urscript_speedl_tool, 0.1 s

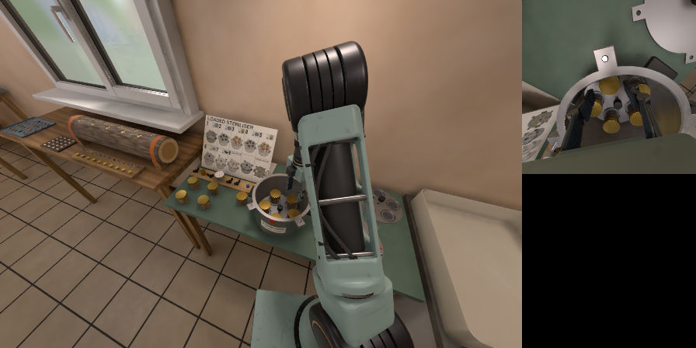R 148 606 486, 0 100 1, 45 1 -90, 64. Base. Camera 725, 0 71 70, 100 0 0

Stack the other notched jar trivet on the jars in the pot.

speedl(in_tool([0.061, 0.028, -0.218, 0.00, 0.00, 0.00]), a=5)
rq_move(136)
set_base([0.000, 0.000, 0.00])
